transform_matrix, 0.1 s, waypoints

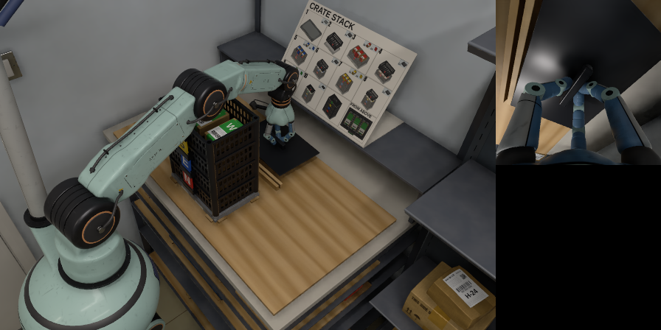R 664 127 65, 0 1 -100, 100 2 0, 8, tips 0 -19 146, 3 6 145, -9 6 143. Base. Camera -105 -704 1091, 43 55 -71, 79 -61 0
matrix: -0.017 1.000 -0.004 0.664 1.000 0.017 0.006 0.127 0.006 -0.004 -1.000 0.065; gripper: 0.008; thumb: 0.000 -0.019 0.146; index: 0.003 0.006 0.145; middle: -0.009 0.006 0.143
base: 0.000 0.000 0.000

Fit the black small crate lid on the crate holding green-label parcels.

matrix: -0.011 1.000 -0.003 0.651 1.000 0.011 -0.002 0.127 -0.002 -0.003 -1.000 0.156; gripper: 0.000; thumb: 0.000 -0.005 0.140; index: -0.007 -0.006 0.137; middle: 0.000 0.000 0.137
base: 0.000 0.001 0.000
